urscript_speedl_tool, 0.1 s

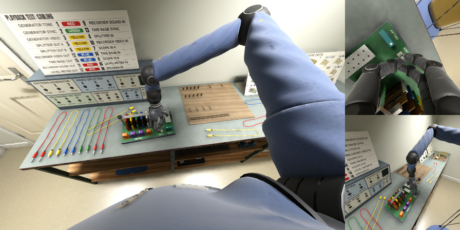R -90 647 400, 3 98 -19, -48 -15 -86, 0, tips 0 -10 174, 15 13 178, -15 -1 173. Base. Head -7 52. Camera 712, 0 79 62, 100 0 0

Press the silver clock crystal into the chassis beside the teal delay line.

speedl(in_tool([0.001, -0.003, 0.004, 0.00, 0.00, 0.00]), a=5)
rq_move(255)
set_thumb([0.000, 0.000, 0.000])
set_index([0.000, 0.000, 0.000])
set_middle([0.000, 0.000, 0.000])
set_base([0.000, 0.000, 0.00])
set_head([0.00, 0.00])
